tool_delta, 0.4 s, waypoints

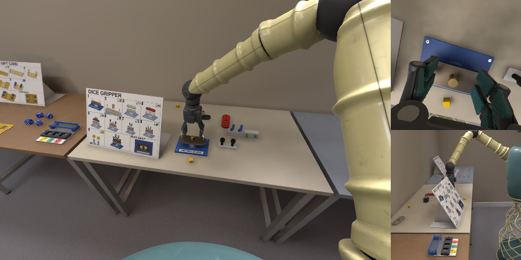R -12 521 592, 0 100 -1, 99 -1 -16, 68. Base. Camera 608, 0 65 76, 100 0 0

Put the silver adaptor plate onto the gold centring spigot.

R518458365500501455500
